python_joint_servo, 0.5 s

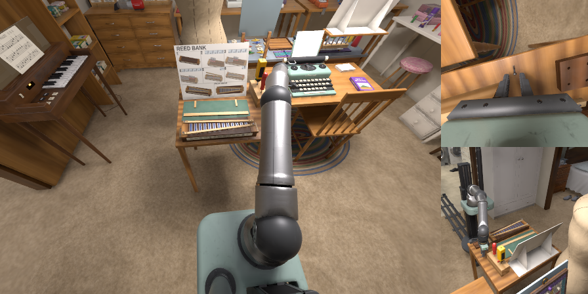R joints 10 69 -23 44 17 69 75, 716 -239 795, -2 -9 -100, -99 17 0, 22. Torso joints 447. Camera 4 143 1448, 57 -5 -82, -10 -100 0
arm.servo_j([0.168, 1.196, -0.402, 0.768, 0.302, 1.210, 1.311])
arm.gripper.move(0.022)
torso.move(0.447)

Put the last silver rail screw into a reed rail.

arm.servo_j([0.171, 1.200, -0.394, 0.785, 0.299, 1.185, 1.274])
arm.gripper.move(0.018)
